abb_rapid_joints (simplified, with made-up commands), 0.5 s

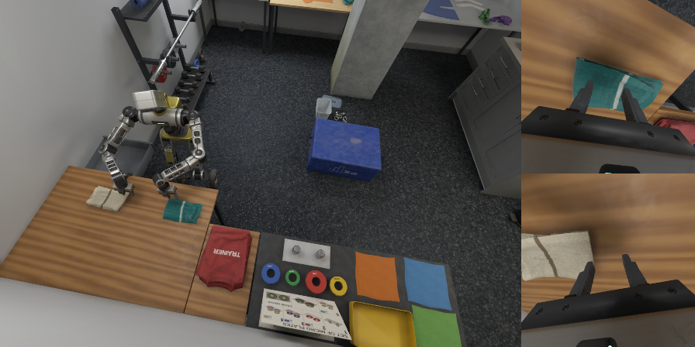R joints 72 24 -64 73 -122 103 40, 559 -179 921, 10 -14 -99, 0 99 -14, 50. L joints 83 21 -83 71 -107 94 49, 556 130 921, 10 14 -98, 0 99 14, 51. Torso joints 400. Base. Camera 1122 737 2361, -49 -1 -87, -7 100 2
T_ROB_R: MoveAbsJ [71.7,24.4,-63.8,73.4,-121.7,103.0,40.1], v10, fine, tool0;
T_ROB_R: g_MoveTo 50.0;
T_ROB_L: MoveAbsJ [83.0,20.8,-83.4,71.5,-107.3,94.0,49.3], v10, fine, tool0;
T_ROB_L: g_MoveTo 50.9;
Set_torso [400.3];
Set_base [0.0,0.0,0.0];

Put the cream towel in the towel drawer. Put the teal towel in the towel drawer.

T_ROB_R: MoveAbsJ [71.6,24.7,-63.7,74.0,-121.6,103.2,40.3], v200, fine, tool0;
T_ROB_L: MoveAbsJ [83.1,21.1,-83.4,72.1,-107.3,94.1,49.6], v150, fine, tool0;
Set_base [65.6,1.4,2.5];
